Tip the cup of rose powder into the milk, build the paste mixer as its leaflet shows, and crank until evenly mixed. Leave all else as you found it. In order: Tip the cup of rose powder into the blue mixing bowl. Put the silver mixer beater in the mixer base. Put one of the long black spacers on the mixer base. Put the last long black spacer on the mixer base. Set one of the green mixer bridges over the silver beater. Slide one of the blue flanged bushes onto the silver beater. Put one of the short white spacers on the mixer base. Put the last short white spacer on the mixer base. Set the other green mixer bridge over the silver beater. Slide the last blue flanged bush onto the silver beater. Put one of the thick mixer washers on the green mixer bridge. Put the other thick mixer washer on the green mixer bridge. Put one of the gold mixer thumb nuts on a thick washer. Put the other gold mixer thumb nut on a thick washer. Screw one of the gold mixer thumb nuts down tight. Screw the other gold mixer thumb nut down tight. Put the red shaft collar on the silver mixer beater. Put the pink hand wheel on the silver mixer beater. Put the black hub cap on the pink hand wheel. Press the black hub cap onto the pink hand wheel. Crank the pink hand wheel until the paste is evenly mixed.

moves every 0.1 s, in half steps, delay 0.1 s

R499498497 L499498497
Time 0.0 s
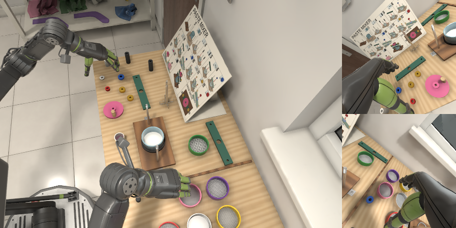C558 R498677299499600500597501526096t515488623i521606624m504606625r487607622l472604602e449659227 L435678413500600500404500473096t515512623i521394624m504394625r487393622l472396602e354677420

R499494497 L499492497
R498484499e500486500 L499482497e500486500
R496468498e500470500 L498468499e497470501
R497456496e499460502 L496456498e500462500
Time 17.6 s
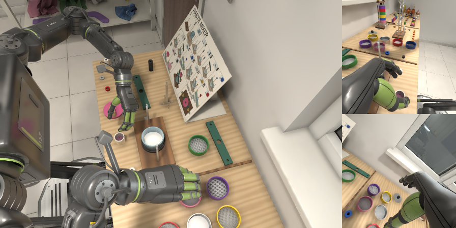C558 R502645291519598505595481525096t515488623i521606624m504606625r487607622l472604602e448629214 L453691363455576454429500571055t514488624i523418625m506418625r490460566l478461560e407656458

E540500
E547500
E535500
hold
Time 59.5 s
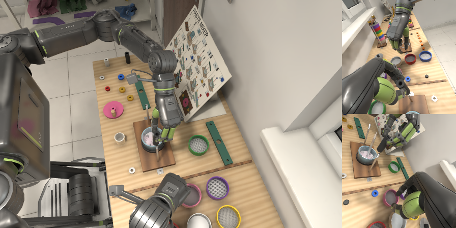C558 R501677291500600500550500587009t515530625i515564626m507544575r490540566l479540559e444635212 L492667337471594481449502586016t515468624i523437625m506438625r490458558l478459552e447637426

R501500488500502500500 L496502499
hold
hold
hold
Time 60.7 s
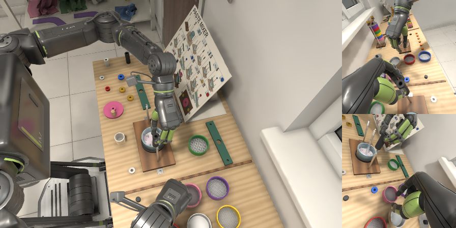C558 R501678290500600500551500586009t515530625i515564626m507544575r490540566l479540559e443635211 L491668337471594480449502586016t515468624i523437625m506438625r490458558l478459552e447637426

hold
hold
hold
L498500501501500498500
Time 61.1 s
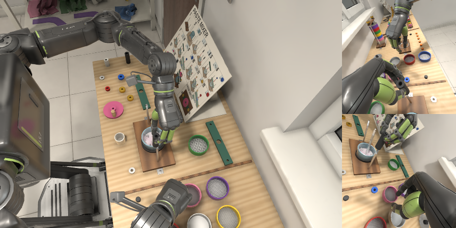C558 R501678290500600500551500586009t515530625i515564626m507544575r490540566l479540559e443635211 L491668337471594480449502586015t514468624i524437625m506438625r490458558l478459552e447637426

L497500503501500496500
L497502503500500494500t500493498
L498502501498500491500
L498506501500500494500m500505498
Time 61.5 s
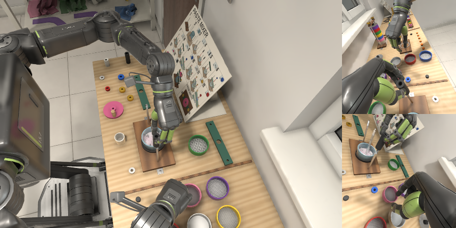C558 R501678290500600500551500586009t515530625i515564626m507544575r490540566l479540559e443635211 L492669337474595480449504586015t514468624i524437625m506438625r490458558l478459552e447637427

L498510501499500496500r500499499
L498516501
L497524503
L497536503t501493498r500500499l500500499
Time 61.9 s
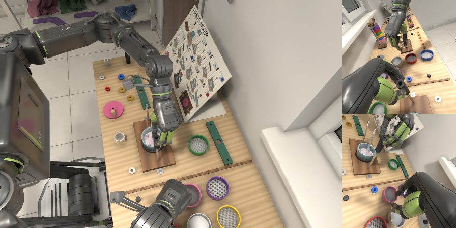C558 R501678290500600500551500586009t515530625i515564626m507544575r490540566l479540559e443635211 L492672337477595480449506586015t514468624i524437625m506438625r490457557l478459552e446639428

L498544501
L498550501e498518501
L498552501e498520499
L498552501
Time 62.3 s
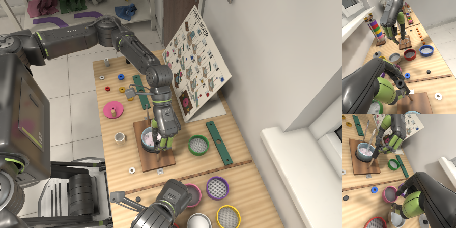C558 R501678290500600500551500586009t515530625i515564626m507544575r490540566l479540559e443635211 L492683338477595480449506586015t514468624i524437625m506438625r490457556l478459551e446644428

L498550499
L498552501
L498552501501500498500
L498552501
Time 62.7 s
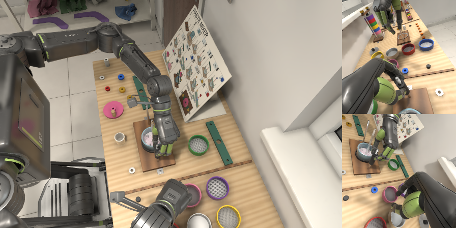C558 R501678290500600500551500586009t515530625i515564626m507544575r490540566l479540559e443635211 L492694337477595480449506586015t515468624i524437625m506438625r490457556l478459551e445650428

L498548501
L498538501
L498528501
L500516500
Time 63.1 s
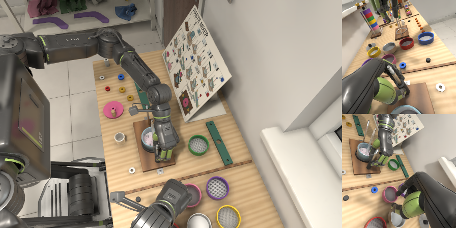C558 R501678290500600500551500586009t515530625i515564626m507544575r490540566l479540559e443636211 L492705337477595480449506586015t515468624i524437625m506438625r490457556l478459551e443657426

L498508501
hold
hold
hold
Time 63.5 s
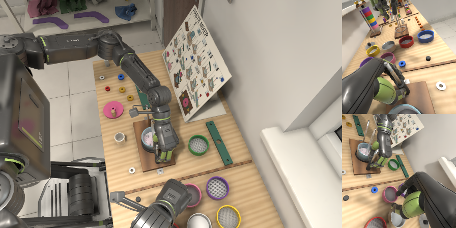C558 R501678290500600500551500586009t515530625i515564626m507544575r490540566l479540559e443636211 L492707337477595480449506586015t515468624i524437625m506438625r490457556l478459551e443658426

hold
hold
hold
hold
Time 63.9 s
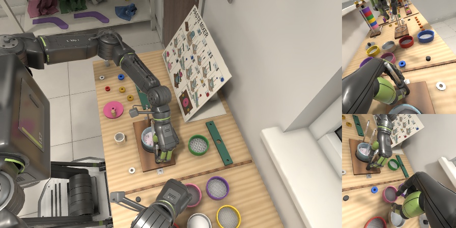C558 R501678290500600500551500586009t515530625i515564626m507544575r490540566l479540559e443636211 L492706337477595480449506586015t515468624i524437625m506438625r490457556l478459551e443658426

hold
hold
hold
hold
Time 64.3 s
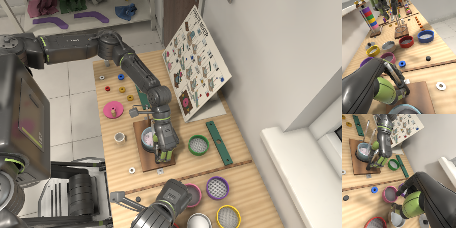C558 R501678290500600500551500586009t515530625i515564626m507544575r490540566l479540559e443636211 L492706337477595480449506586015t515468624i524437625m506438625r490457556l478459551e443658426

hold
hold
Rt499494501i500508501m499500506
Rt499480502i499523502m498506525
